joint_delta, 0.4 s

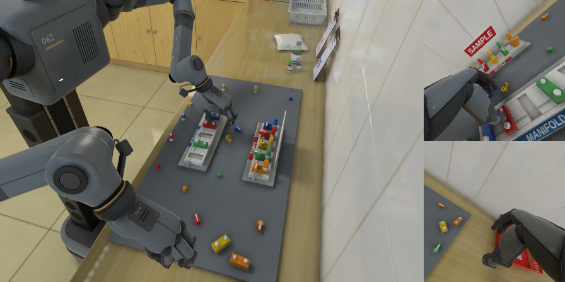R joints 25 64 -14 110 54 -76 30, 610 -351 251, 0 0 -100, 100 3 0, 60, tips 17 9 123, 27 85 125, 6 85 125, -13 40 66. L joints 48 81 -89 131 13 -57 99, 479 222 68, 0 1 -100, -99 -10 0, 56, tips 17 -10 124, 27 -83 125, 6 -83 124, -13 -40 67. Torso joints 699. Base. Camera 786 -545 755, -29 66 -69, 92 40 0

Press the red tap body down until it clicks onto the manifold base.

R507497494495499498500499t500500500i500500500m500500500r500500500 L484490495475483520507499t500500500i500500500m500500500r500500499 B500500500
